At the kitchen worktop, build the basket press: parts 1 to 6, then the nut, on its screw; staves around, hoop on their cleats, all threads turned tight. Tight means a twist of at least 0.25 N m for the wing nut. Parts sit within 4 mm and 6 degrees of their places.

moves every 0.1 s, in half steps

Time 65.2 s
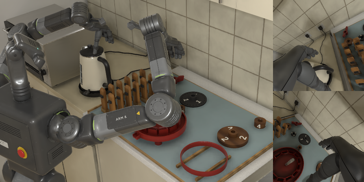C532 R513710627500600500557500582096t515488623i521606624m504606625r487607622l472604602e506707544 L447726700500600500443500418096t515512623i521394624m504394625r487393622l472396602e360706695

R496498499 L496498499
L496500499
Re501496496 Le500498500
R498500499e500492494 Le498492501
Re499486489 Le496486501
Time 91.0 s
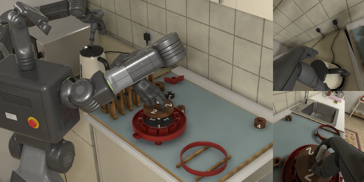C532 R504762634531592524565498424031t514523624i524569625m506571626r490543556l478541551e515680594 L439726722500600500455500411096t515512623i521394624m504394625r487393622l472396602e350694706

R497556497
R496536499
R496516499e505518505
hold
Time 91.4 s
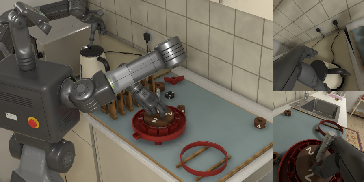C532 R504772634531592524565498424031t514523624i524569625m506571626r490543556l478541551e516686598 L439726722500600500455500411096t515512623i521394624m504394625r487393622l472396602e350694706

hold
hold
Rt502517496i499491498m500491497
Rt500506499i500497499m500497499
Rt500499500i500501500m500501500
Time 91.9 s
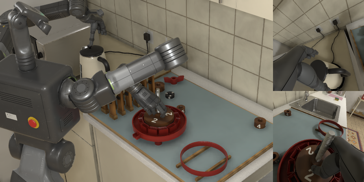C532 R504772634530592524565498424033t514522624i524569625m506571626r490543556l478541551e517686598 L439726722500600500455500411096t515512623i521394624m504394625r487393622l472396602e350694706

Rt500499500i500501500m500501500
Rt500499500i500502500m500502500
Rt500498500i500502500m500502500
Rt500495500i500506500m500505500r500499501l500499501
Rt501490500i500511500m500510500r500497503
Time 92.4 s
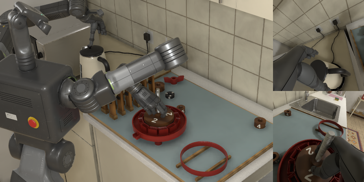C532 R504771634531592524565498424040t514519624i524573625m506575626r490542556l478541551e517686598 L439726722500600500455500411096t515512623i521394624m504394625r487393622l472396602e350694706

Rt501486500i500515500m500514500r500498506l500499504
hold
Rt500494500r500500503l501499506
Rr500500502
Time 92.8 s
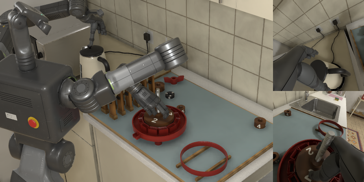C532 R504771634530592524565498424067t515505624i524587626m506588626r490540562l478540556e517686598 L439726722500600500455500411096t515512623i521394624m504394625r487393622l472396602e350694706

R498496499r500500502l501499504
R498476499r500500502
R498452499500502500500r500500502
R496426501500504500500r500500502
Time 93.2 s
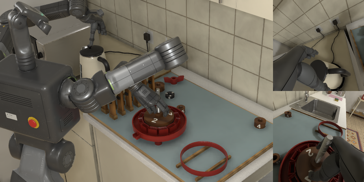C532 R504767634530592524565498424068t515505624i524588626m506588626r490540564l479539559e517684596 L439726723500600500455500411096t515512623i521394624m504394625r487393622l472396602e350694706

R495410505500508500500
R490396514500518500500
R488388522500528500500e472444503
R484390529499534498500
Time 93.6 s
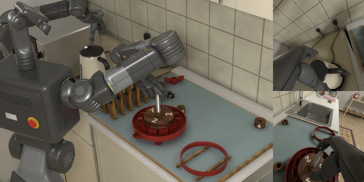C532 R503748636533592520556499417068t515505624i524588626m506588626r490540566l479539560e514675592 L439726722500600500455500411096t515512623i521394624m504394625r487393622l472396602e350694706

R483398531501538498500
R483426533500540500500e466458534
R485452533500540500500e460456541
R487478532500540500500e461468549
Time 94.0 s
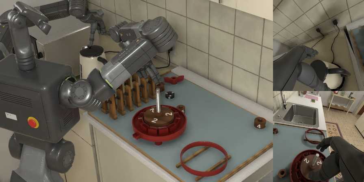C532 R500733642537592511532498405068t515505624i524588626m506588626r490540566l479539560e506666598 L439726723500600500455500411096t515512623i521394624m504394625r487393622l472396602e350694706

R487492532501540498500
R489504532500540500500
R489508532500540500500
R491510533500542500500
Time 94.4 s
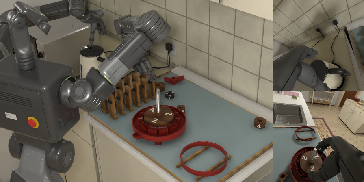C532 R498733649539592500504498400068t515505624i524588626m506588626r490540566l479539560e502665608 L439726723500600500455500411096t515512623i521394624m504394625r487393622l472396602e350694706

R491510531501540498500
R491510531502540499500
R491508531502540499500
R493508531500540500500
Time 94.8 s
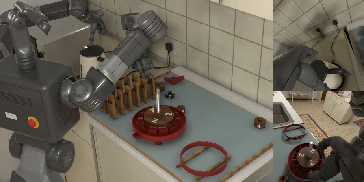C532 R497735655538592489476499403068t515505624i524588626m506588626r490540566l479539560e499668616 L439726723500600500455500411096t515512623i521394624m504394625r487393622l472396602e350694706

R493510531500540500500
R493510531502540501500
R496510530502540501500
R496508530500540500500
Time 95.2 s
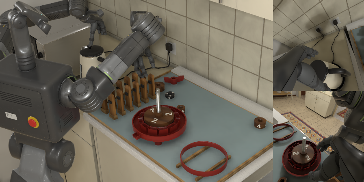C532 R496737661533592479450498414068t515505624i524588626m506588626r490540566l479539560e498673623 L439726723500600500455500411096t515512623i521394624m504394625r487393622l472396602e350694706

R498510531501540498500
R498510531501540498500
R498510531501540498500
R498508531500540500500
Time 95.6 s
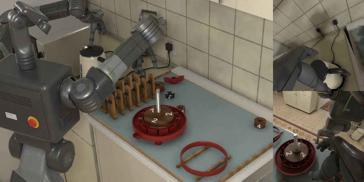C532 R495739668526592470427498431068t515505624i524588626m506588626r490540566l479539560e496679628 L439726723500600500455500411096t515512623i521394624m504394625r487393622l472396602e350694706

R500508529502540501500
R500510529502540501500
R500510529501540498500
R502510530501540498500
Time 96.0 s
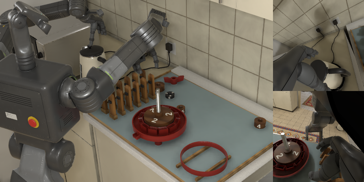C532 R495742674517592464411499454068t515505624i524588626m506588626r490540566l479539560e496685632 L439726722500600500455500411096t515512623i521394624m504394625r487393622l472396602e350694706

R502508530501540498500
R502510530500540500500
R503510528500540500500e501540513
R505510528500540500500e499540512
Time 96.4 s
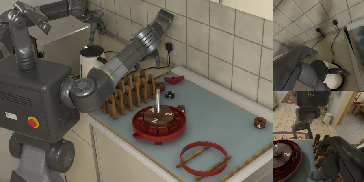C532 R495744680507592460402499480068t515505624i524588626m506588626r490540566l479539560e495691635 L439726723500600500455500411096t515512623i521394624m504394625r487393622l472396602e350694706

R505508528501540498500e499534510
R505508528501540498500
R505510528502540501500
R507510527502540501500
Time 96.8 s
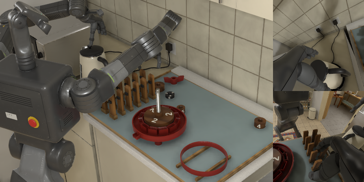C532 R496746686496592460400499508068t515505624i524588626m506588626r490540566l479539560e495697636 L439726723500600500455500411096t515512623i521394624m504394625r487393622l472396602e350694706

R507510527500540500500
R507508527501540498500
R505510526501540498500
R508508525500540500500
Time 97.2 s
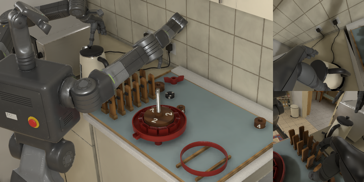C532 R498748692485592463407500536068t515505624i524588626m506588626r490540566l479539560e496700636 L439726723500600500455500411096t515512623i521394624m504394625r487393622l472396602e350694706

R508508525500540500500
R510510525500542500500
R510510525501540498500
R510514525500540500500
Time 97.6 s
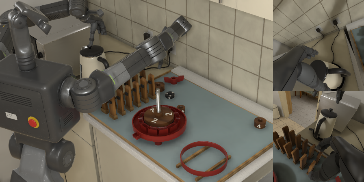C532 R500751698475591468420500561068t515505624i524588626m506588626r490540566l479539560e500701633 L439726723500600500455500411096t515512623i521394624m504394625r487393622l472396602e350694706

R509516527502540501500
R511524526502542501500
R511530526501542498500
R512538524501540498500
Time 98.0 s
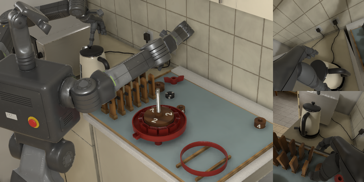C532 R502756704467591476441500580068t515505624i524588626m506588626r490540566l479539560e504701629 L439726722500600500455500411096t515512623i521394624m504394625r487393622l472396602e350694706

R511544526500540500500
R513548527500540500500
R513552527500540500500
R512562524501538498500
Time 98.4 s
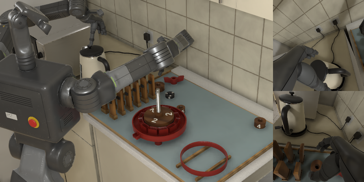C532 R505766710462591485465500594068t515505624i524588626m506588626r490540566l479539560e506704626 L439726723500600500455500411096t515512623i521394624m504394625r487393622l472396602e350694706

R511574520501536498500
R506574514500524500500
R502562507502512501500
R498536501
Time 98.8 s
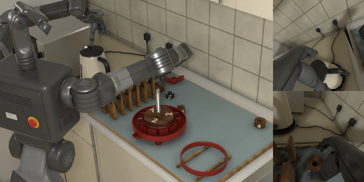C532 R507780714459591492482500598068t515505624i524588626m506588626r490540566l479539560e506711626 L439726722500600500455500411096t515512623i521394624m504394625r487393622l472396602e350694706

hold
R499498498501500498500
hold
R496496499
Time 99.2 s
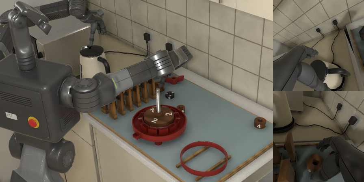C532 R507782714460591493482500598068t515505624i524588626m506588626r490540566l479539560e506712626 L439726722500600500455500411096t515512623i521394624m504394625r487393622l472396602e350694706

R496504499
R498518499
R499530498
R497532497
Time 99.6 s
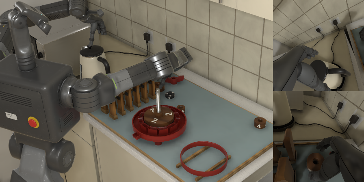C532 R507786714460591493482500598068t515505624i524588626m506588626r490540566l479539560e505715627 L439726723500600500455500411096t515512623i521394624m504394625r487393622l472396602e350694706

R497522497
R497510497
R498500499
hold
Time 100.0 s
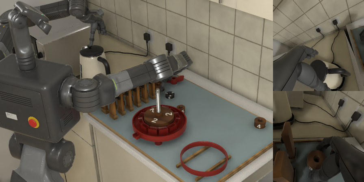C532 R507789714460591493482500598068t515505624i524588626m506588626r490540566l479539560e505717628 L439726722500600500455500411096t515512623i521394624m504394625r487393622l472396602e350694706

hold
Rt500503500i500498500m500497500
Rt500505500i500495500m500495500
Rt500505500m500495500
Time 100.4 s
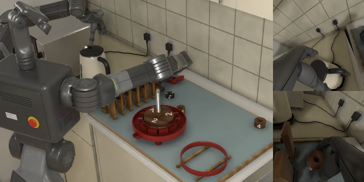C532 R507789714460591493482500598061t515508624i524584626m506585626r490540566l479539560e505717628 L439726722500600500455500411096t515512623i521394624m504394625r487393622l472396602e350694706

Rt500505500i500495500m500495500
Rt500504500i500495500m500495500
Rt500504500i500495500m500494500
Rt500499500i500495500m500494500
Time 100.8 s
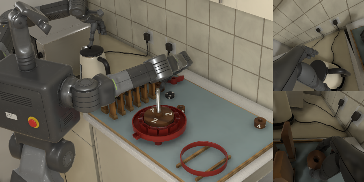C532 R507789714460591493482500598053t515511624i524579626m506580626r490540566l479539560e505717628 L439726722500600500455500411096t515512623i521394624m504394625r487393622l472396602e350694706

Rt500504500i500499500m500498499
Rt501512499i499497499m500497498r500500498l500501498
Rt501520498i499495499m500495498r500500497l501500497
R497494497i499493499m500492498r500500497l501500497
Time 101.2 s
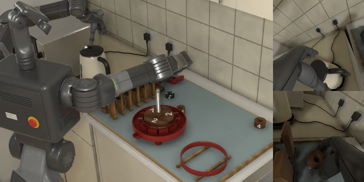C532 R507789714460591493482500598051t515513624i524579625m506580625r490540563l479539557e505717628 L439726722500600500455500411096t515512623i521394624m504394625r487393622l472396602e350694706

R497474495t501518497i499490499m500490498r500500497l501501497
R498446493500498500500r500500497l501500498
R497416487500496500500r500500497l500500498
R496398478500492500500r500500497l500500498
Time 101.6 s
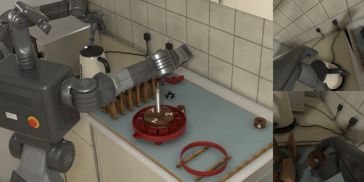C532 R507778712460591492480500598051t515513624i524579625m506579625r490540560l479539554e507711625 L439726723500600500455500411096t515512623i521394624m504394625r487393622l472396602e350694706

R494388469500488500500
R495386459500486500500r500501498l500501498e522442458
R494392446500480500500
R495402434500474500500
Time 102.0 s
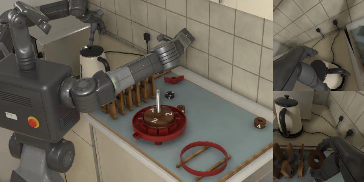C532 R506756704462592488469500595051t515513624i524579625m506579625r490541558l479540552e512698616 L439726722500600500455500411096t515512623i521394624m504394625r487393622l472396602e350694706

R494422417500468500500t500518497r500501499l500501499
R492440402500464500500
R492456396498460499500
R492460394498458501500t500518498r499501499l500501499
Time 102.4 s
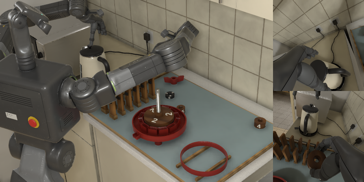C532 R506745684466592479447500585051t515513624i524579625m506579625r490541557l478541551e516691603 L439726722500600500455500411096t515512623i521394624m504394625r487393622l472396602e350694706

R492462394499458502500
R490462393499458502500
R490462395500458500500
R490462393498458499500
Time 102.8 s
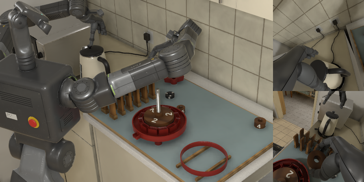C532 R505738663473592471425500566051t514513624i524578625m506579625r490542556l478542551e519689591 L439726722500600500455500411096t515512623i521394624m504394625r487393622l472396602e350694706

R490464393498458499500e503488443
R490466393498458499500
R489474397499460502500
R491488406499464502500
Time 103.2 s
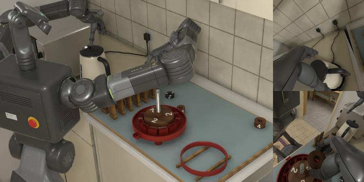C532 R504732642483592465410500544051t514513624i524578625m506579625r490542556l478542551e520688579 L439726722500600500455500411096t515512623i521394624m504394625r487393622l472396602e350694706

R493510428498472501500
R496524455498482499500
R497520481
R495508495t502519497r500501500
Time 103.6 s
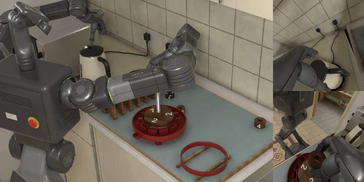C532 R504736634487592462406500534051t514513624i524578625m506579625r490542556l478542551e521691572 L439726722500600500455500411096t515512623i521394624m504394625r487393622l472396602e350694706

hold
hold
hold
R496504499498500499500
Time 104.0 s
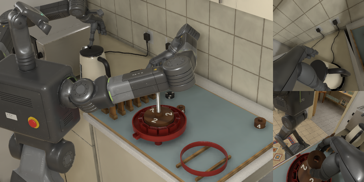C532 R504736634487592462406500534051t515513624i524578625m506579625r490543556l478542551e521691572 L439726722500600500455500411096t515512623i521394624m504394625r487393622l472396602e350694706

R496512499
R496516501
R496520499
R496534499
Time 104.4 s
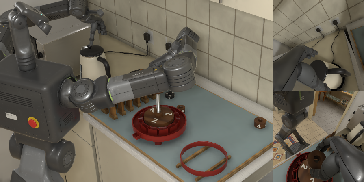C532 R504740634487591461406501534051t515513624i524578625m506579625r490543556l478542551e521692573 L439726723500600500455500411096t515512623i521394624m504394625r487393622l472396602e350694706

R496552499
R496570499
R496578499
R496580499
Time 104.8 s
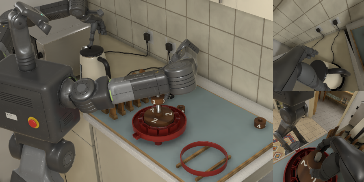C532 R504755634487591461406501534051t515513624i524578625m506579625r490543556l478542551e522696574 L439726722500600500455500411096t515512623i521394624m504394625r487393622l472396602e350694706

R498572499
R498556499501500498500e504524509
R496536499e503520505
R496516499e502516501
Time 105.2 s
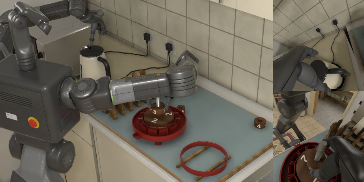C532 R504766634487591461406501533051t515513624i524578625m506579625r490543556l478542551e523701575 L439726722500600500455500411096t515512623i521394624m504394625r487393622l472396602e350694706

hold
hold
hold
Rt500509499i500496499m500496499
Rt499500500i500499500m500499500
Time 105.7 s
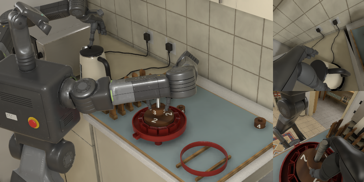C532 R504766634487591461406501534051t515512624i524579625m506579625r490543556l478542551e523702575 L439726722500600500455500411096t515512623i521394624m504394625r487393622l472396602e350694706

Rt500499500i500501500m500501500
Rt500499500i500502500m500502500
Rt501499500i500503500m500502500
Rt500498500i500503500m500503500
Rt500494500i500507500m500507500r500499502l500498503
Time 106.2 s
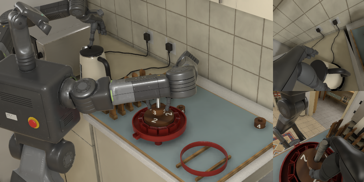C532 R504766634487591461406501534057t515510624i524582625m506582625r490543556l478542551e523702575 L439726722500600500455500411096t515512623i521394624m504394625r487393622l472396602e350694706

Rt500495500r500498506l500499503
Rr500499505l500499503
Rl501498504
R496486499r500500502
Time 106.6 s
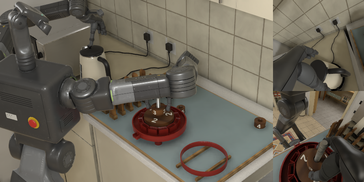C532 R504766634487591461406501534067t515505624i524588625m506588625r490541561l478540555e523702575 L439726722500600500455500411096t515512623i521394624m504394625r487393622l472396602e350694706

R496468499r500500502l501499503
R498442499r500500502
R498422499r500500502l500500502
R496410499
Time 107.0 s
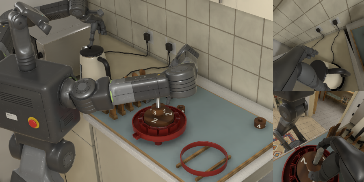C532 R504756634487591461406501534068t515505624i524588625m506588625r490541564l479539558e523700573 L439726722500600500455500411096t515512623i521394624m504394625r487393622l472396602e350694706

R496406499r500500501l500500502
R498414499r500499501
R498428499e496476501
R496452499r500499501
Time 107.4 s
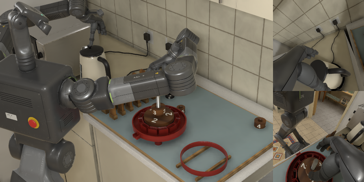C532 R504740634487592462406501534068t515505624i524588625m506588625r490540565l478539560e522695572 L439726722500600500455500411096t515512623i521394624m504394625r487393622l472396602e350694706

R496476499
hold
hold
hold
hold
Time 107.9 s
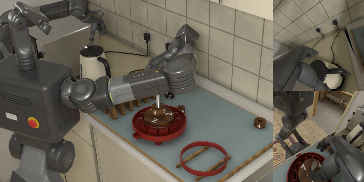C532 R504737634487591461406501534068t515505624i524588625m506588625r490540566l478539560e522694573 L439726722500600500455500411096t515512623i521394624m504394625r487393622l472396602e350694706

R496498499502494499500
R494498498508484494500
R492498498513474491500e497486503
R492496498516462488500e496480507
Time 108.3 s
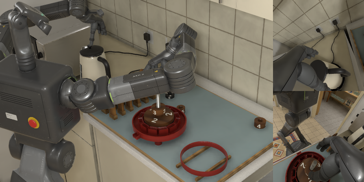C532 R504737634494593465403503524068t515505624i524588625m506588625r490540566l478539560e522693573 L439726722500600500455500411096t515512623i521394624m504394625r487393622l472396602e350694706

R492494498519452484500e495476511
R492492498524440482500e493472510
R494490500524430480500e491466510
R496488501524422480500e489462511
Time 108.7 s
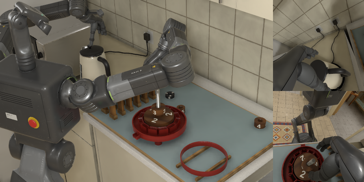C532 R504737635516597481402513486068t515505624i524588625m506588625r490540566l478539560e520688575 L439726722500600500455500411096t515512623i521394624m504394625r487393622l472396602e350694706

R498484501520414479500e486458513
R498482501517408478500e483454510
R498476501513402477500e481452509
R497472503506400479500e480450505
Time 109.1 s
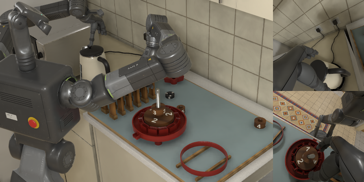C532 R504733636533594510431531435068t515505624i524588625m506588625r490540566l478539560e517679577 L439726722500600500455500411096t515512623i521394624m504394625r487393622l472396602e350694706

R498470501500400479500e476450504
R496468499494402478500e475450501
R495468496487406478500e474452497
R493466494481412478500e472454496
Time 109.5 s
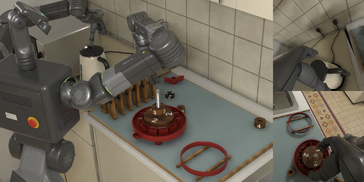C532 R504727637533589531493535407068t515505624i524588625m506588625r490540566l478539560e512669576 L439726722500600500455500411096t515512623i521394624m504394625r487393622l472396602e350694706

R494470492477422479500e472458496
R494470490474430480500e472462494
R494474490474438480500e475466493
R494478490478450483500e479472492
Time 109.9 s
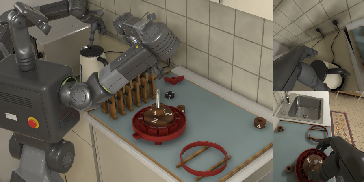C532 R504722636530590532543517411068t515505624i524588625m506588625r490540566l478539560e507661575 L439726722500600500455500411096t515512623i521394624m504394625r487393622l472396602e350694706

R494480490479460486500e481476493
R494482490482470489500e485482494
R496488493488480492500e491488495
R497492495493488496500e494492498
